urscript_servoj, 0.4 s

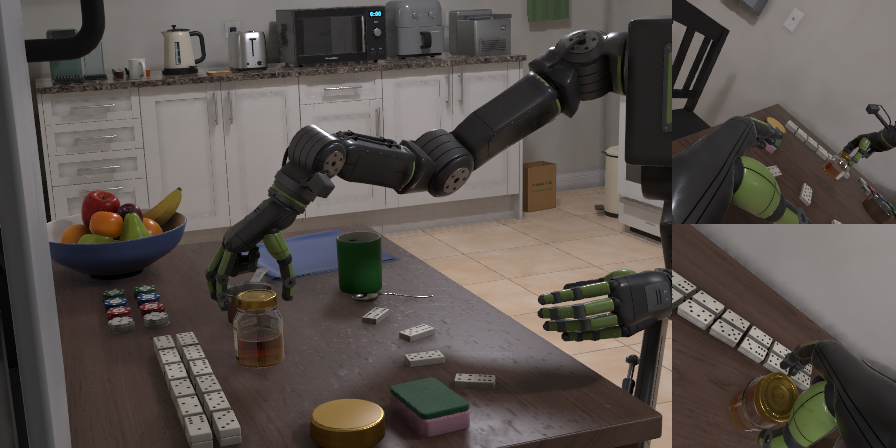R joints 52 37 -13 53 13 -75 35, 615 -551 97, 0 0 -100, 67 -75 0, 76, tips 15 1 124, 23 92 126, 6 92 125, -10 40 66, -21 39 59. L joints 36 17 -63 87 1 -7 116, 504 -142 108, 1 -98 -19, -99 2 -12, 96, tips 15 12 123, 21 -106 124, 4 -106 125, -13 -107 122, -28 -104 102. Torso joints 367. Camera 1690 157 507, -86 -46 -24, -46 89 -4
servoj([0.9159, 0.6451, -0.2262, 0.9292, 0.2182, -1.3036, 0.6150]) # right
rq_move(53) # right
set_thumb([0.015, 0.001, 0.124]) # right
set_index([0.023, 0.092, 0.126]) # right
set_middle([0.006, 0.092, 0.125]) # right
set_ring([-0.010, 0.040, 0.066]) # right
set_little([-0.021, 0.039, 0.059]) # right
servoj([0.6317, 0.2943, -1.1054, 1.5183, 0.0235, -0.1179, 2.0173]) # left
rq_move(0) # left
set_thumb([0.015, 0.012, 0.123]) # left
set_index([0.021, -0.106, 0.124]) # left
set_middle([0.004, -0.106, 0.125]) # left
set_ring([-0.013, -0.107, 0.122]) # left
set_little([-0.028, -0.104, 0.102]) # left
set_torso([0.367])

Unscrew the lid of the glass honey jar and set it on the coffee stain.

servoj([0.9174, 0.6444, -0.2269, 0.9272, 0.2177, -1.3029, 0.6144]) # right
rq_move(83) # right
set_thumb([0.015, 0.007, 0.124]) # right
set_index([0.023, 0.088, 0.126]) # right
set_middle([0.006, 0.087, 0.125]) # right
